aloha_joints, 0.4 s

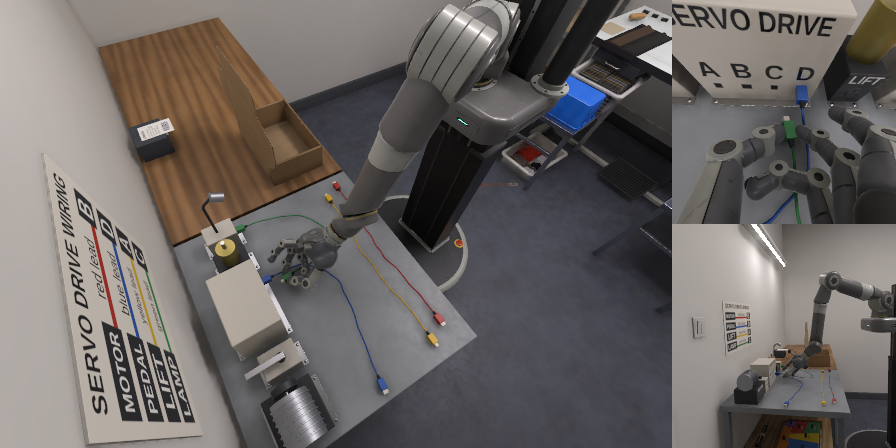R joints -25 66 -13 111 31 -43 113, 678 50 842, 70 -14 -70, -16 -99 4, 11, tips 0 -10 173, 30 66 178, 0 24 178, -30 -25 119. Torso joints 912. Camera 800 399 1669, -33 -42 -84, -80 61 1
[-0.435, 1.159, -0.235, 1.939, 0.544, -0.756, 1.966, 0.07, 0.000, -0.010, 0.173, 0.030, 0.066, 0.178, 0.000, 0.024, 0.178, -0.030, -0.025, 0.119, 0.912]

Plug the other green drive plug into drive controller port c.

[-0.354, 1.190, -0.189, 1.927, 0.438, -0.823, 2.019, 0.00, 0.000, 0.009, 0.163, 0.030, 0.066, 0.178, 0.000, 0.000, 0.169, -0.030, -0.025, 0.119, 0.912]
